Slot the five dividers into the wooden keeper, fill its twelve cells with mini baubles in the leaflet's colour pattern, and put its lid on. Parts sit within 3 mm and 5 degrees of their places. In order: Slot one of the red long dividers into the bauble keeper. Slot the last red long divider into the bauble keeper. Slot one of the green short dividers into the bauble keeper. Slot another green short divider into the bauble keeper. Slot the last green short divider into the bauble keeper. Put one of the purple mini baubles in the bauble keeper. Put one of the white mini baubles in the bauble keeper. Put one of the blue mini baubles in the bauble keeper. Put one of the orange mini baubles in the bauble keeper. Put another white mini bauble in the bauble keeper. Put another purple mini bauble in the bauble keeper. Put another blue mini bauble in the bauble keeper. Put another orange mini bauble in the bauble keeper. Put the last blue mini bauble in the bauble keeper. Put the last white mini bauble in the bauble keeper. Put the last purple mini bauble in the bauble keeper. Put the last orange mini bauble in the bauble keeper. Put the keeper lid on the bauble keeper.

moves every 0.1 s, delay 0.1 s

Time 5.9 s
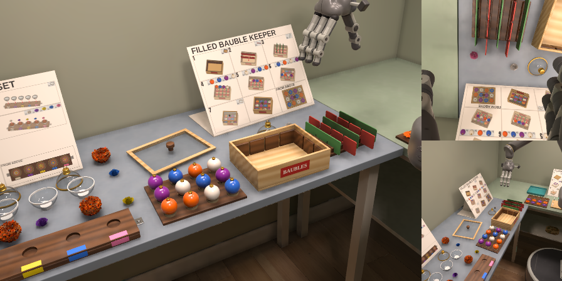C530 R582600541500600500413500450152t500408676i530590678m500590678r470590678e607484458

hold
B505500506
B518500520
R498501501 B533501536
B542502545
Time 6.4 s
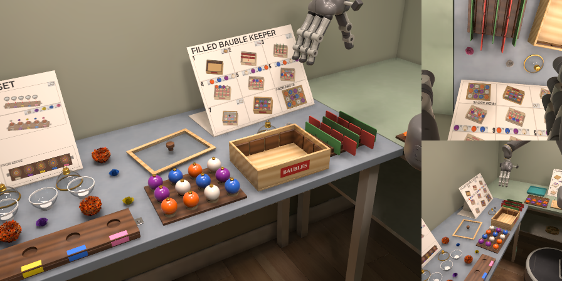C530 R574600543499600500415500447152t500408676i530590678m500590678r470590678e604484460

B540501542
B529501530
B513500515
R503498498
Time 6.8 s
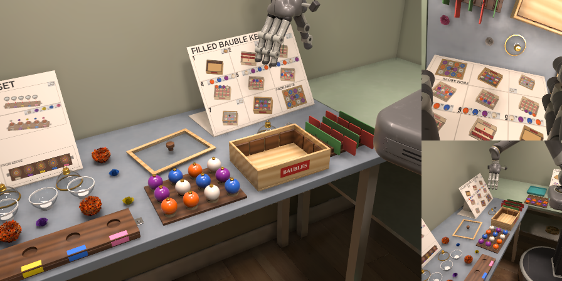C530 R549600548500600500422500438152t500408676i530590678m500590678r470590678e588484469

hold
hold
hold
hold
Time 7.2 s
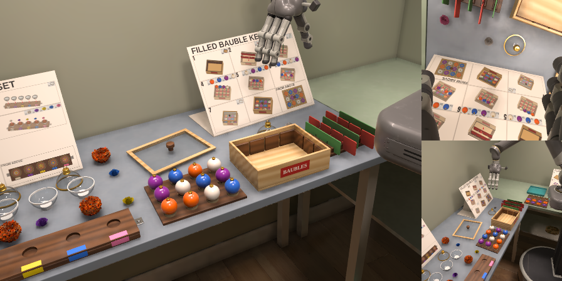C530 R550600548500600500422500438152t500408676i530590678m500590678r470590678e587484469

hold
R502501499t500504500i500496500m500496500r500496500
R504504498t500512500i500488500m500488500r500488500
R509507497500501500500
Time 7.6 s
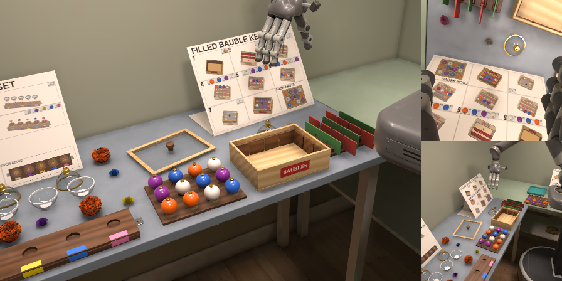C530 R551601548500600500422500438150t500412677i530585679m500585679r470585679e588484469

R513509495500502501500t500510499i500490499m500490499r500490499
R517513493499503501500t500508499i500490499m500490499r500490499
R520516492499503501500t500507500i500489500m500489500r500489500
R522517492500502501500t500506500i500488500m500488500r500488500
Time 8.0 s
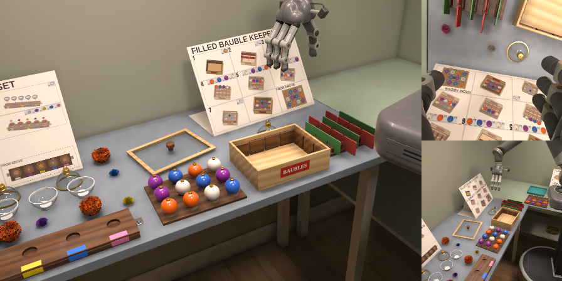C530 R558607545499600499419499441124t500424676i530571678m500571678r470571678e590483469

R522517492500502501500t500507500i500487500m500487500r500487500
R522517491499503500500t500507500i500488500m500488500r500488500
R521517492499503500500t500508499i500488500m500488500r500488500
R521518492500503501500t500509499i500488500m500488500r500488500
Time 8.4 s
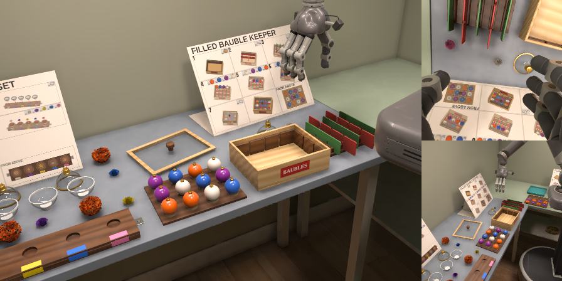C530 R566613542498600498417497444105t500430676i530558678m500558678r470558678e593483470

R522518491500503501500t500510499i500488500m500488500r500488500
R522518491499502501500t500510500i500488500m500488500r500488500
R521518492499502501500t500511500i500488500m500488500r500488500
R521518492499503501500t500511500i500488500m500488500r500488500
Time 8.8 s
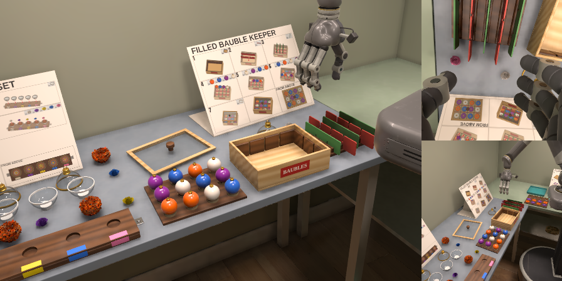C530 R576621538496600498415496447081t500440676i530544678m500544678r470544678e596483471

R521518491500503501500t500511500i500488500m500488500r500488500
R520519491500503500500t500512500i500488500m500488500r500488500
R519519492500502500500t500512500i500488500m500488500r500488500
R519519493499502501500t500512500i500488500m500488500r500488500
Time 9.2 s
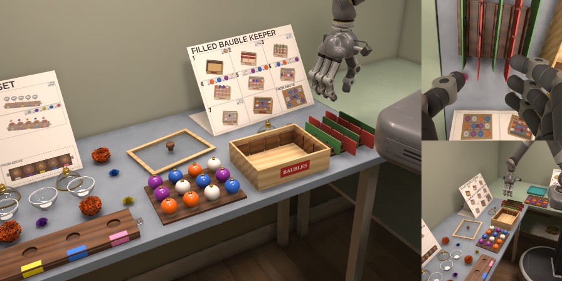C530 R586631534495600498413494451051t500455676i530528678m500528678r470528678e600484476

R519519493499502501500t500512500i500488500m500488500r500488500
R515517495500502500500t500512500i500489500m500489500r500489500
R511515495500502500500t500512500i500495500m500495500r500495500
R507513496t500512500i500496500m500496500r500496500
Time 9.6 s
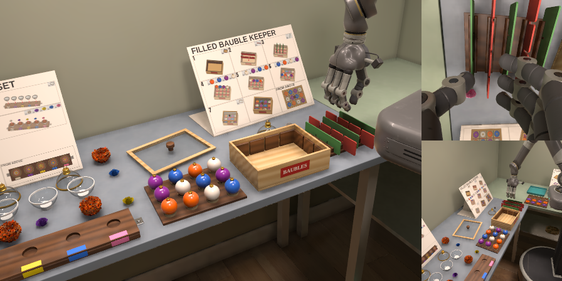C530 R592638532494600497412493454027t500466676i530517678m500517678r470517678e602486479

R505511498t500512500
R502508500t500512500
R500505500t500503499i500497499m500497499r500497499
Rt500509496i500493498m500493498r500493498
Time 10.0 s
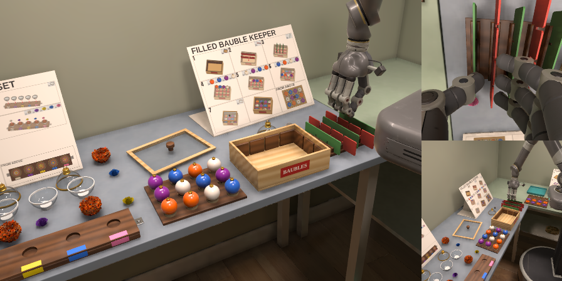C530 R594642531494600497411493454012t500479676i530514678m500514678r470514678e603489483

Rt500502500i500499500m500499500r500499500
Rt500508498i500497499m500497499r500497499
Rt500512496i500495498m500495498r500495498
Rt500498501i500502500m500502500r500502500
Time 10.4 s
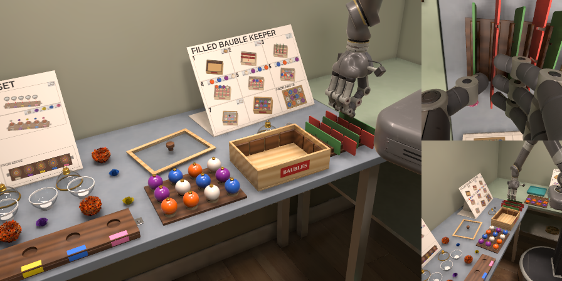C530 R594643531494600497411493454003t500484674i530511677m500511677r470511677e603489483

R499503499t500497502i500504501m500504501r500504501
R498507498t500495503
R497512497
R497515496500501500500
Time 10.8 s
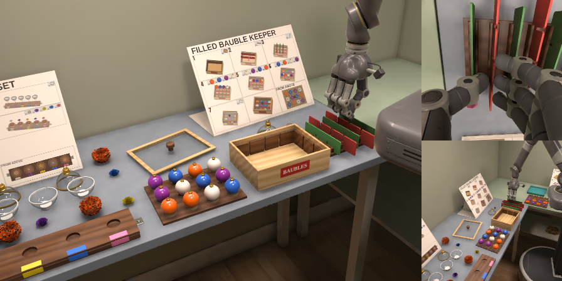C530 R593645531494600497411493454006t500484675i530513677m500513677r470513677e603490484

R498515497e496508509
R499514498e497508509
R500510500e500506507
R501506500e501504504
